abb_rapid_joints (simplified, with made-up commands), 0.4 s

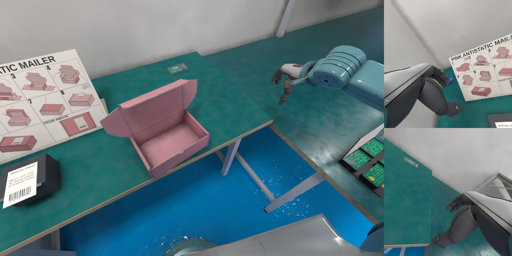R joints 32 75 -25 116 41 -64 53, 517 -429 173, 17 -5 -98, 95 -26 18, 76, tips 15 1 124, 21 92 126, 4 92 125. L joints 84 90 -57 98 74 -73 48, 481 552 317, 16 -16 -97, -80 -59 -4, 58, tips 15 -10 124, 21 -83 125, 4 -83 125. Torso joints 298. Base. Head -14 52. Camera 144 -19 547, 60 -15 -78, -25 -97 0
T_ROB_R: MoveAbsJ [32.0,74.6,-25.1,115.5,41.3,-64.4,52.9], v10, fine, tool0;
T_ROB_R: g_MoveTo 76.0;
T_ROB_R: Set_thumb [14.9,1.3,124.4];
T_ROB_R: Set_index [21.4,92.4,125.5];
T_ROB_R: Set_middle [4.0,92.2,124.9];
T_ROB_L: MoveAbsJ [83.8,90.3,-56.8,97.9,73.7,-72.8,48.5], v10, fine, tool0;
T_ROB_L: g_MoveTo 57.9;
T_ROB_L: Set_thumb [15.0,-10.3,124.0];
T_ROB_L: Set_index [21.1,-82.8,125.1];
T_ROB_L: Set_middle [3.9,-83.4,125.3];
Set_torso [297.9];
Set_base [0.0,0.0,0.0];
Set_head [-14.4,51.6];

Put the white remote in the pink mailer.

T_ROB_R: MoveAbsJ [32.0,74.7,-25.1,115.5,41.4,-64.5,52.9], v80, fine, tool0;
T_ROB_R: Set_thumb [15.0,1.6,124.4];
T_ROB_R: Set_index [21.3,92.8,125.5];
T_ROB_R: Set_middle [4.1,92.0,124.9];
T_ROB_L: MoveAbsJ [83.8,90.3,-56.8,98.0,73.7,-72.7,48.6], v400, fine, tool0;
T_ROB_L: g_MoveTo 58.0;
T_ROB_L: Set_thumb [15.1,-10.4,124.0];
T_ROB_L: Set_index [21.0,-83.0,125.1];
T_ROB_L: Set_middle [4.0,-83.5,125.3];
Set_base [62.6,103.8,-10.2];
Set_head [-14.3,51.6];
